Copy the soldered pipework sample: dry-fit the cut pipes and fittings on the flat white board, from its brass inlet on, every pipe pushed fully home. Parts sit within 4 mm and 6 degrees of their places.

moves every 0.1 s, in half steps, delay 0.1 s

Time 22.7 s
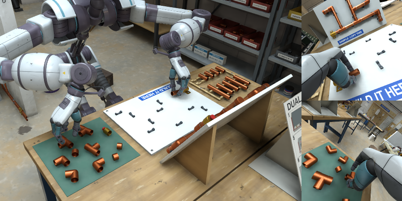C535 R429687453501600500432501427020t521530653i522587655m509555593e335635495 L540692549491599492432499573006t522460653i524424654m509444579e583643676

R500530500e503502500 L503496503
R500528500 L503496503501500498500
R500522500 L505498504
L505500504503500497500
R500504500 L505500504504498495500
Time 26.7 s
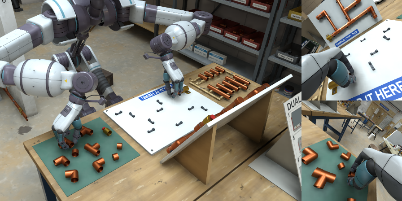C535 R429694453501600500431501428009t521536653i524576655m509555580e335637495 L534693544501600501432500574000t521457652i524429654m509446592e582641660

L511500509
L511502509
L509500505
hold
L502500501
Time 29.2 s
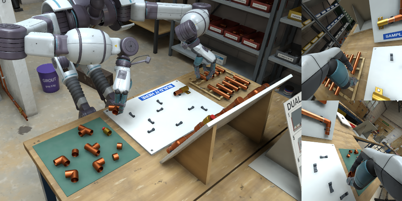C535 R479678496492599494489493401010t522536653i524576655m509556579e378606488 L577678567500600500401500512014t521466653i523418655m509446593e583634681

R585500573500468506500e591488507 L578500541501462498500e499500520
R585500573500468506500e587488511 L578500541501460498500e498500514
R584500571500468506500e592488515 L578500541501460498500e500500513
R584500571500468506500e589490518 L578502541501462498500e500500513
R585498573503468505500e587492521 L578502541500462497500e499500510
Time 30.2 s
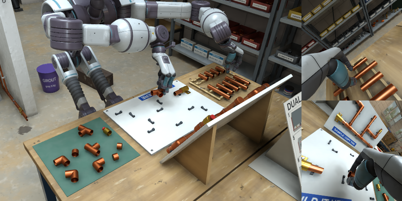C535 R524679534483598488546497411010t522536653i524577655m509556579e427600497 L619679588499600500417500445014t521466653i523418655m509446593e583632688

R565532556502476504500e562516526 L552518529501474498500
R547544540502482501500 L537520518501482498500
R524546521502490501500 L518514507
R507536504 L504502501
R498522499
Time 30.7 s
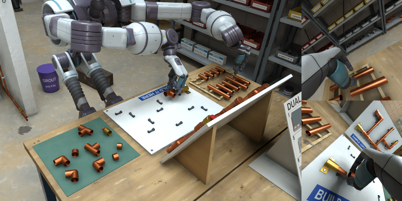C535 R537688545481597486560500420010t522536653i524577655m509556579e443605504 L629683593500600500428500431014t521466653i523418655m509446593e583633687

hold
R500500500500500497500
hold
hold
R502504501499498502500 L509500492
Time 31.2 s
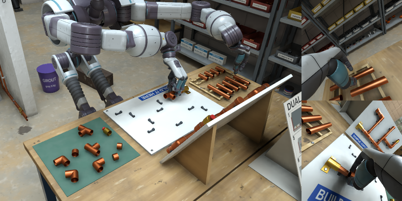C535 R537690545483597486560499420010t522536653i524577655m509556579e443607504 L629683594500600501428501431014t521466653i523418655m509446593e583633687

R505506504497496500500 L517502486
R505506504 L520510486500502500500
R505504504 L515520489
R505502504 L510526495500502500500
R505500504 L503528497
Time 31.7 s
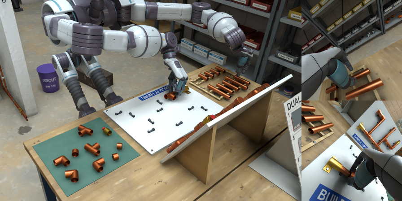C535 R538692546483597485562499421010t522536653i524577655m509556579e444608504 L633686591500600501427501432014t521466653i523418655m509446593e583634684

R503500503 L500528500
R502502501 L500528500
R502504501 L500526500
R502504504 L500522500
R503502505503500497500 L500512500
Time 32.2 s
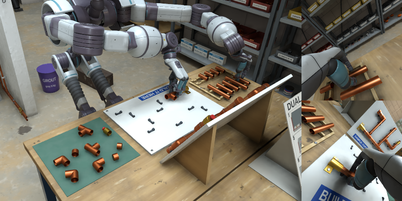C535 R539692546483597485562498421010t522536653i524577655m509556579e445608505 L633693590500600501426500432014t521466653i523418655m509446593e583637683

R505500504505500494500
R502500501 L500500500
hold
hold
hold
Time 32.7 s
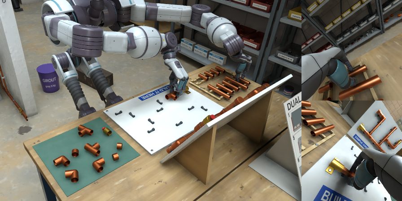C535 R539692547485598487562499421010t522536653i524577655m509556579e444609504 L633694591500600501426500432014t521466653i523418655m509446593e583638683

R502500501504502493500 Lt500496500i500504500
R500498503507502485500 Lt500494500i500505500
R500500503513502482500e472514481 Li500505500
R502500504513500482500 Lt500495500i500505500e500492500
R505500504512500486500 L500500500500498500500t500497499i500503499m500500499
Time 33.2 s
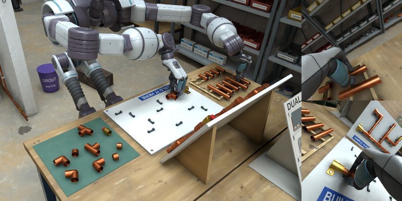C535 R540692548495600493560498420010t522536653i524576655m509556579e441611501 L633694591500600501426500432008t521461654i523422655m509446593e583638683

R506498505509500489500 Lt501491497i502509497m500500497
R505504504505500494500 Lt502485495i503515495m500501496
L500500500t502483495i503517495m500501496
Lm500500496
Lm500500496
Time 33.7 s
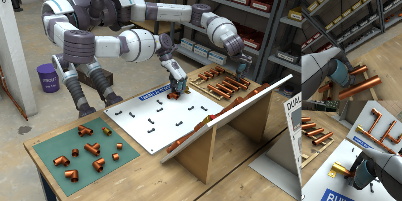C535 R541692549502600498560498420010t522536653i524577655m509556579e437613499 L633694590500600501427500432004t521460653i524424655m509447589e583637683

Lm500500496
Lt502483495m500500496
Rt501512497i502486496
Rt500504499i500495499 Lm500500496
Rt500499500i500501500
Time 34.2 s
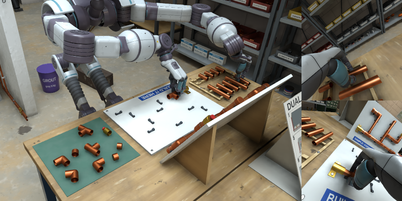C535 R541692549502600498560497420010t522536653i524577655m509556579e437613499 L633694590500600501427500432005t521460653i524424655m509446583e583637683

hold
Ri500501500 Lm500499498
Rt500499500
Rt501497500i500502500
Rt500492500i499508499m500498503
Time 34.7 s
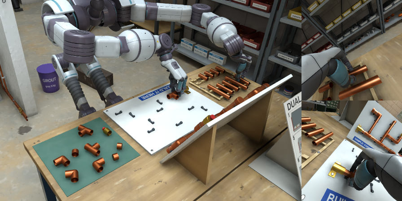C535 R541692549502600498561498420013t522534653i524579656m509556579e437613499 L633694591500600501427500432005t521460653i524424655m509445579e583637683

Ri499509499m500499504
Rt499496500i499506499m500498509
Rt499500500m500499509
Rt500502500m500500508
Rm500500503 L500496500
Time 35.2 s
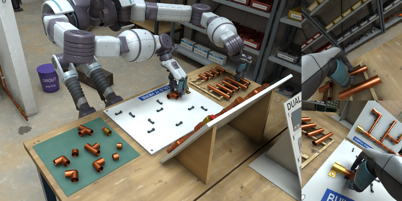C535 R541692549502600498561498420023t521527653i523587654m509554589e437613499 L633694591500600501427500432005t521460653i524424655m509445579e583637683

Rm500500503 L500478500
R500496500m500500502 L496456499500502500500
R500478500 L475438486499510502500
R497458497500502500500 L450436473499520502500t504483495m500499499
R477446483500508500500 L427450462497530503500e500480503
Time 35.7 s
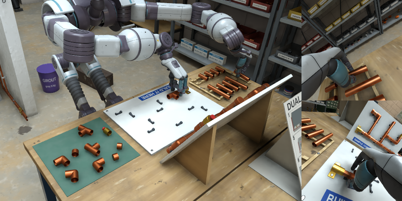C535 R541689549502600498560497420021t522529653i523587654m509554592e437613499 L629684589499600500424500435005t521460653i524424655m509445579e583635684

R452446467501516498500 L413470454497536503500e500484503
R432458450501524498500 L407486452497538503500e500492503
R422476441502528501500 L405492451496538505500e500498500
R417490437502530501500 L407498452496538505500e501500493
R414496437500532503500e426496476 L408500451495538503500e501502490
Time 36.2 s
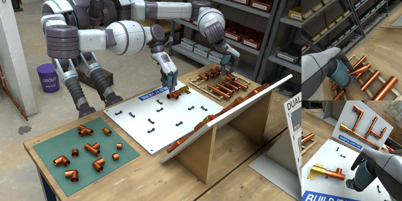C535 R526679538503600499545498411021t522529653i523587654m509554592e424607495 L606678577497600498407497464006t522460653i524424655m509444578e583631684

R413500436500532503500e427500477 L405502451495536503500e502504488
R413498436500532503500e422498484 L407498449493538505500e500500482
R413502436500532503500e423504482 L405500451493538505500e501502483
R414502434500532503500e422504486 L408500451495538503500e501502477
R414502437500532503500e420506489 L408500451495538503500e501504472
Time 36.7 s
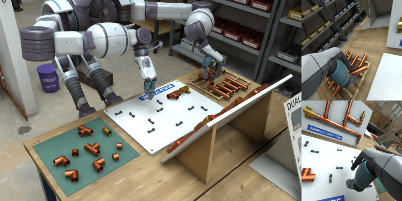C535 R503678521502600499518499402021t522529653i523587654m509554592e403607489 L581678564494600495400494498006t522460653i524424655m509444578e583632680

R413502436502532501500e418506491 L407500449493538502500e502504473
R413500436502532501500e417508495 L405500451492538503500e501504472
R413500436500532503500e419508497 L405500451492538503500e499504465
R415502436500530503500e421508501 L408498451493536502500e500506463
R415502436500530503500e421510501 L408500451492538501500e498508459
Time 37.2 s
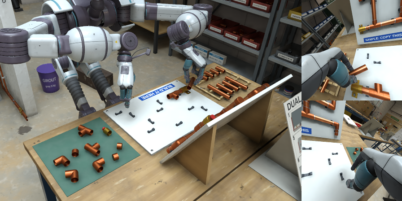C535 R480678505502600500489500401021t522529653i523587654m509554592e380609487 L556678551491599492406494532006t522460653i524424655m509444578e583633671

R414502434499532502500e421512506 L407504449492538501500e496508455
R414500437499532502500e421512509 L405506451493538502500e496510455
R414502437500532503500e424514512 L407508452490538502500e494514455
R416506439500530503500e426516513 L411516453490536502500e492518454
R422510441500528503500e433516514 L426532460493530502500e493524459
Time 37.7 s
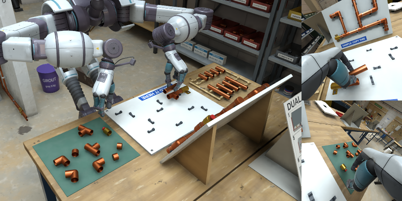C535 R458679488501600500461501408021t522529653i523587654m509554592e359613489 L531679538488599489422497563006t522460653i524424655m509444578e583635659

R431514449500526500500e443516514 L445544469494522500500e493528471
R449520462500520500500 L472546484496512502500t501484495e496528489
R465522476499512502500 L491538495
R483516489 L502524501
R495506496499502502500
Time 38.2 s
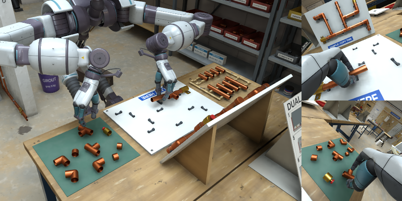C535 R443683477501600500445501416021t522529653i523587654m509554592e345617492 L521689533486598488431499573006t522460653i524424655m509444578e581641652

L500500500
hold
R501500498 L500502500
R508502488 L502508504500496500500
R511506478 L502514507500494500500
R510516479 L505514507
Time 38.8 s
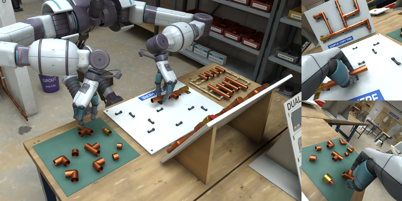C535 R444684476501600500445501416021t522529653i523587654m509554592e345618492 L521690533486598488430499572006t522460653i524424655m509444578e581642652

R506528487 L506510505500498500500
R501534496e503506497 L505504504
R498536499 L505500504
R500532500 L503496503
R500528500 L502494501
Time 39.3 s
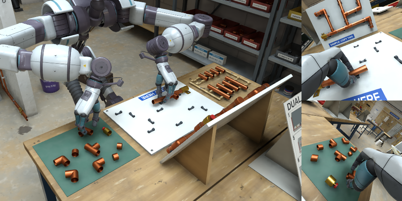C535 R445691473501600500445500416021t522529653i523587654m509554592e347619491 L522693534486598488429499570006t522460653i524424655m509444578e581644654

R500516500 L502496501
L503498503
L505500504504500495500
L505502504506500492500
Le498488490
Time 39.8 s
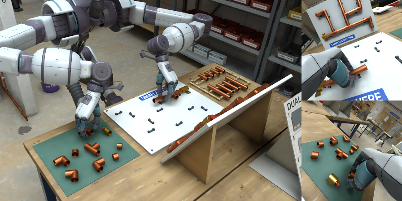C535 R445694473501600500445500416021t522529653i523587654m509554592e347621491 L523692535487598489429499570006t522460653i524424655m509444578e581643654

hold
hold
hold
Lt503484495
L500500500501500498500
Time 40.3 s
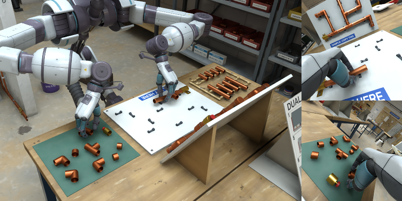C535 R445694473501600500445500416021t522529653i523587654m509554592e347621491 L524692535489599490429499570006t522460653i524424655m509444578e581642653

Rt500504500i500497500 L500500500508500491500
L502502501513500485500
Ri500497500 L502502501513502485500
Rt499503500i500497500 L505502504509500489500
Ri500497501 L506502505506500492500
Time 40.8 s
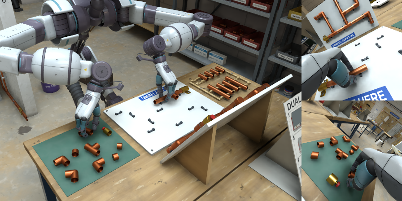C535 R445694473501600500445501416016t522532653i523585654m509554592e347621491 L524693536497600497429500571006t522460653i524424655m509444578e580640648

Rt500503500i500497500 L508502506504500495500
Ri500496500 L505500504
Rt500503501i501494500 L503500503
hold
Rt500499500i500499500
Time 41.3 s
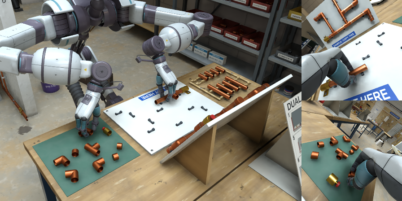C535 R445694473501600500445501416011t521536653i523580655m509554592e347621491 L526693537501600500429500571006t522460653i524424655m509444578e580639647

Rt501506498i501494498m500500499
Rt502513496i502488496m500500496
Rt502518495i503484495 Lt501488497i501513496
Ri502485495m500500496 Lt500496499i500504499
Ri502484495m500500496 Lt500501500i500499500
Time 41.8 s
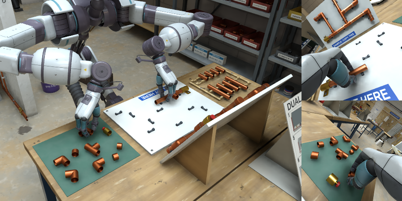C535 R445694473501600500445501416008t522537653i524578655m509554589e347621491 L526693537501600500429500571006t522460653i524424655m509444578e580639647

Rt502517495m500500496
Rm500500496 Li500499500
Lt500500499i500499500
Rm500500496 Lt500502500i500497500
Lt500504500i500496500
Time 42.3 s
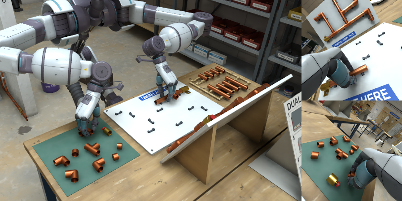C535 R445694473501600500445500416008t521537653i523578654m509554584e347621491 L526693537501600500429500571009t522462653i524421655m509444578e580639647

Rm500500497
Rm500501498 Lm500501505
hold
hold
R500498500
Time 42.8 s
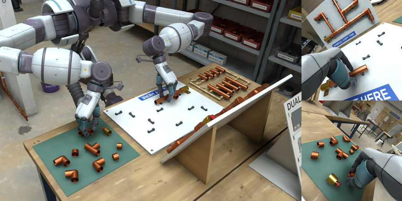C535 R445694473501600500445500416009t521537653i523578654m509555580e347621491 L526693537501600500429500571014t522466653i524418655m509445582e580639647

R500480500
R503456503500498500500 L500496500
R520438514499490502500 L499478502i499500500e500482497
R538436530497480503500 L505456504500498500500m500500503e502470501
R556450542496472505500 L526442512500488500500m500501506e502468510
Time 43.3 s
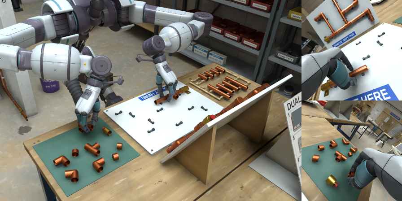C535 R446687474501600500448500415009t521537653i523578654m509555579e348618491 L526691537501600500429500571014t522466653i524418655m509445583e580637647

R565468550498466506500e553472490 L549442523500478500500m500500503e506470526
R570484554498464506500e559476490 L568456531500470500500t499501500m500500503e509478539
R571492555498464506500e563480491 L578474535500464500500m500500503e507486541
R570496554498464506500e565484492 L581488538502462501500e506494539
R571498553499464507500e565484492 L581494538501462498500m499500503e507498541
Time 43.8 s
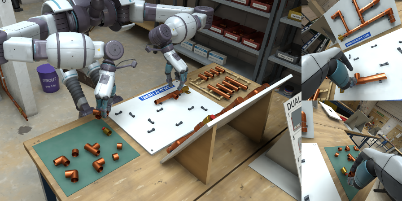C535 R463679487496600496475495403009t521537653i523578654m509555579e362612488 L539679544501600500416501554014t522466653i523418655m509446589e582631654

R569500551499464507500e566488493 L583498539501462498500m499500503e504500535
R570500554499464507500e565486498 L583500539501462498500e504500538
R570500554499464507500e564484499 L581500538501462498500e502500531
R570498554499464507500e564486502 L581500538501462498500e502500531
R568500553499464507500e564488502 L581500538501462498500e502502528
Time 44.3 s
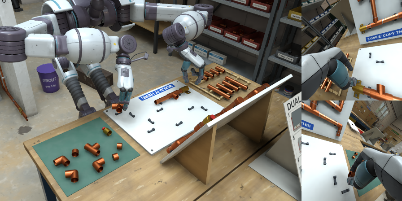C535 R481678501490599492509493401009t521537653i523578654m509555579e380607487 L561678554500600500402500522014t521466653i523418655m508446593e583631665

R568500553501464508500e564488505 L583500539501462498500e501496527
R570502554502464507500e563490506 L581502538500462500500e501476530
R570506554502464507500e564492508 L580502539500462500500e501470527
R568510553501464508500e563496509 L580498539501462498500e499464523
R568514550502466507500e563500509 L581498538501462498500e500476518
